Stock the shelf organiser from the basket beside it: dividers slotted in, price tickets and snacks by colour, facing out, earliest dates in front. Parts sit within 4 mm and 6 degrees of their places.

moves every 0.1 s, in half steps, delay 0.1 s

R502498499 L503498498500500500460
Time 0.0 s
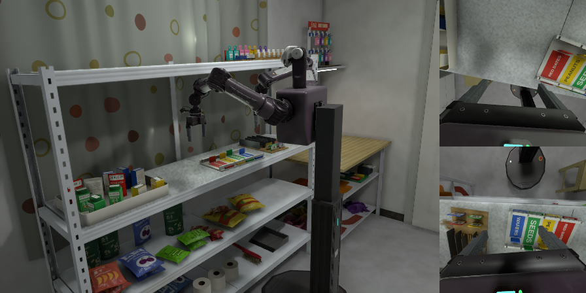C515 R557601760500600500441500419110e629512776 L462602685500600500559500581110e498519620

R508504502499498498500 L502506499501500502460
R518510508497496495500 L499516503503500505460
R537522520496492489500 L499534510508500509500
R557538534492488482500 L496554516511498515460
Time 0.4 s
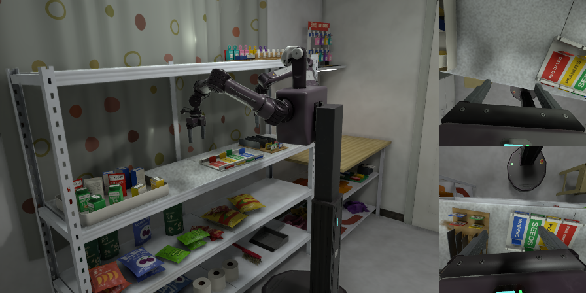C515 R560602762503600498443501418110e630513777 L461604686497600502559500581089e497520619

R572548541491486480500 L491572521513498518460e476550486
R582552545491486480500e508510507 L488584528514498520460e469566490
R588552544492488482500e513504502 L489588529512498516460e470568504
R591552542493490483500e516506504 L490588531510500513500e473568518
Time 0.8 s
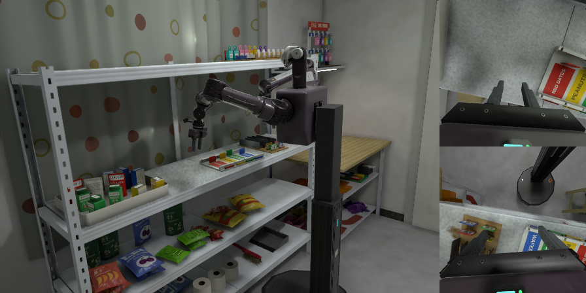C515 R576614771519598492452502412110e632516779 L459621692484598511557500582031e492530616

R592550539495490487500e518502499 L492588535505500509500
R593548537497492490500e525506499 L498586540
R596546535498496492500e533512502 L510576550497500495500
R600544533499496494500e529502495 L526564557492500486500
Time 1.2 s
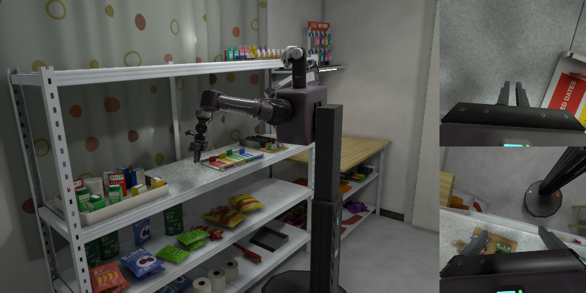C515 R596625780528595489458502409110e639518779 L457641700480597513557501582013e488542623

R600540530500496496500e534502492 L540542558489500481500
R602536524500498496500e544510493 L550516550488500479500
R604534521501500497500e549510488 L546500536490500483500
R607530517e549506481 L533494520495500487500
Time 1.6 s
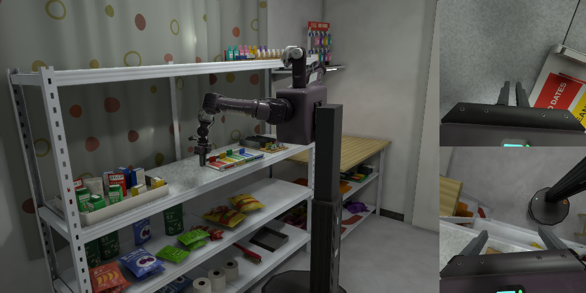C515 R618634787531594488460502408110e649519777 L466649713495600504557500582013e488548642

R606524513e548498475 L519494505498500492500
R607520510504500500500e534488471
R609516509504502500500e523476468
R610512506503502501500 L499500498
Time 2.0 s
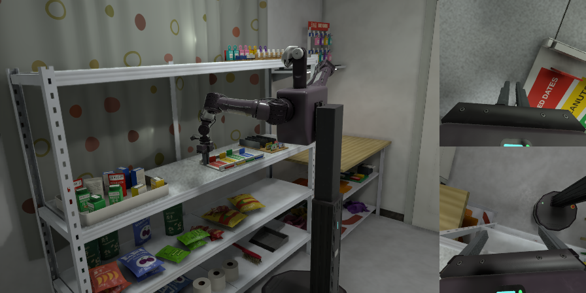C515 R642640791531595490460503408110e660518771 L470648715499600502557499582013e490548647

R609506504503502501500
R609502502501502502500
R606496499
R598490494501500502500
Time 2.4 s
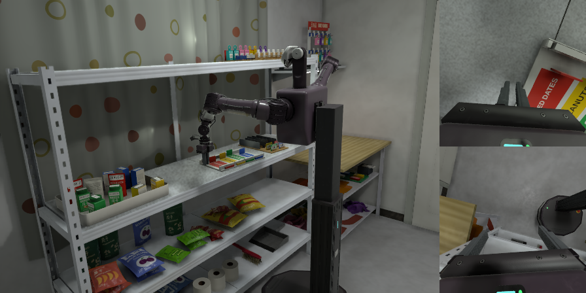C515 R666642792529595490459503409110e664512763 L469648715499600502557499582013e490549647

R575490494
R548492495
R526494497
R510496497
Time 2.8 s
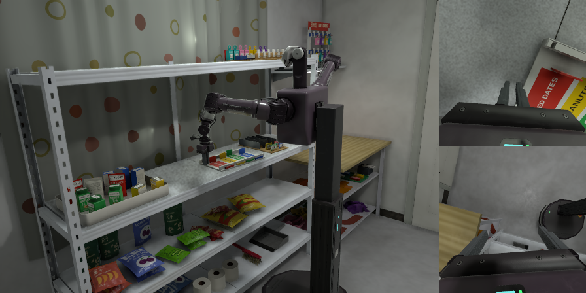C515 R681640792528595491459504409110e665509758 L469648715499600502557499582013e490549647

hold
hold
hold
hold
L500498496
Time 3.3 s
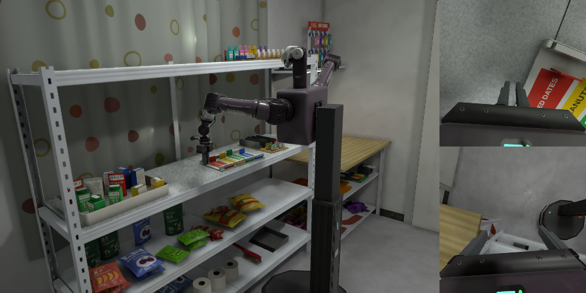C515 R681640792529595491459504409110e665509758 L469648715499600502557499582013e490549647

R501496495 L500498493
R500496493
hold
hold
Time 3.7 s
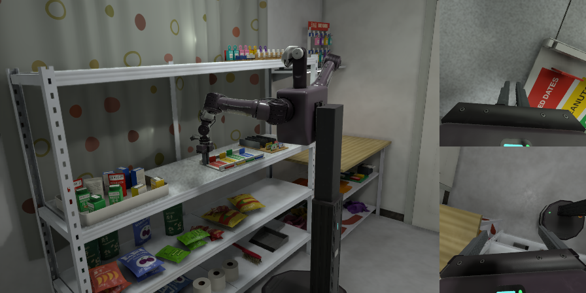C515 R681640791529595491459504409110e665509758 L469648714499600502557499582013e489548647

L501498497
R501498497
R501488497e496490505 L501488497e500492504
R501472497e496474505 L500472496e500476504
R501458497e498462504 L500458496e500464504
R501454495e498458501 L501454495e500460504
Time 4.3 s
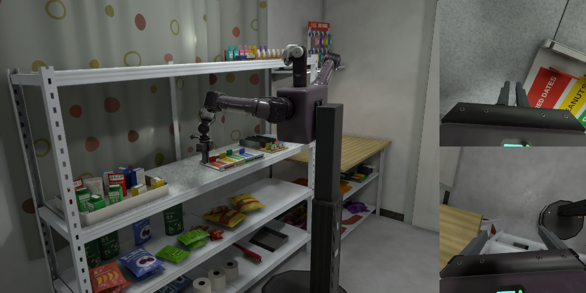C515 R681637791529595491459504409110e665506758 L469645714499600502557499582013e489546647

R501456495e498460501 L502456496e501460506
R501466497e501466506 L502466496e501466506
R502480499e501482509 L501482497e502480508
R501494497
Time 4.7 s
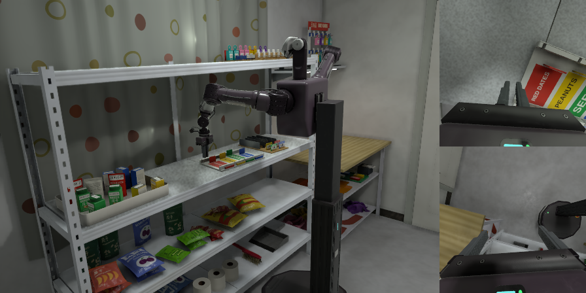C515 R681628791529595491459504409110e665496758 L469636714499600502557499582013e489537647

hold
hold
hold
hold
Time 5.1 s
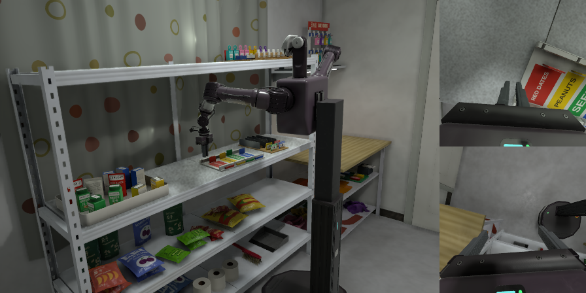C515 R681627791529595491459504409110e665496758 L469636714499600502557499582013e489536647

B500498499
B501492498
B502485496
B502478493
